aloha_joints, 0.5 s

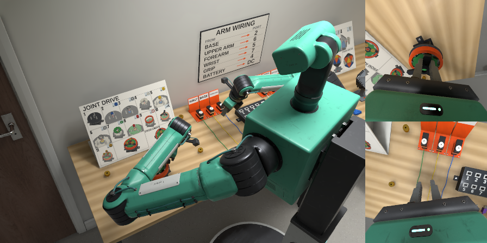R joints 38 52 -56 131 -137 91 60, 473 -223 945, 34 3 -94, 8 -100 0, 23. L joints 54 40 -76 123 -135 102 113, 481 175 920, 25 18 -95, -61 79 -1, 19. Torso joints 720. Base. Camera -191 769 1996, 50 -52 -69, -72 -70 1
[0.941, 0.707, -1.333, 2.138, -2.360, 1.776, 1.965, 0.17, 0.663, 0.913, -0.978, 2.285, -2.387, 1.586, 1.049, 0.21, 0.720, 0.000, 0.000, 0.000]

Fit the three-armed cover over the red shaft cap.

[0.940, 0.700, -1.338, 2.099, -2.365, 1.780, 2.027, 0.00, 0.662, 0.913, -0.979, 2.285, -2.388, 1.585, 1.049, 0.21, 0.721, 0.000, 0.000, 0.000]
